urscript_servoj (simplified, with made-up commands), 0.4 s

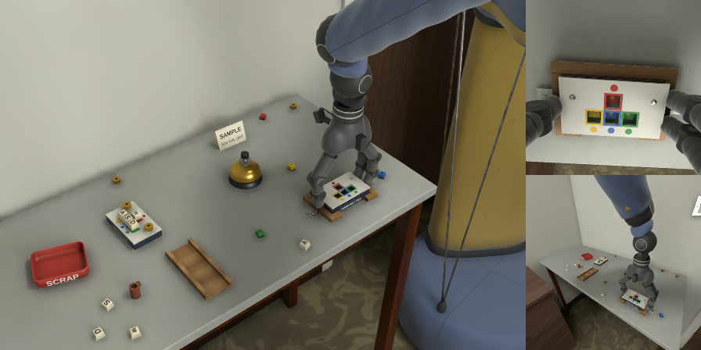R joints 102 20 130 135 50 -20 4, 281 -571 33, 1 1 -100, -54 84 0, 103, tips 0 -64 176, 15 62 178, -15 62 178. Torso joints 779. Camera 1293 -825 919, -77 7 -64, 9 100 0
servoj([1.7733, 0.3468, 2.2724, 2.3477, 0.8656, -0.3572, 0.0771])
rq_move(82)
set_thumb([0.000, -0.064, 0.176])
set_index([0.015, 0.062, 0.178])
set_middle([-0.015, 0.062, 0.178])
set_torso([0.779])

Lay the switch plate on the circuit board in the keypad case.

servoj([1.7707, 0.3504, 2.2772, 2.3497, 0.8666, -0.3727, 0.0724])
rq_move(79)
set_thumb([0.000, -0.066, 0.177])
set_index([0.015, 0.063, 0.178])
set_middle([-0.015, 0.063, 0.178])
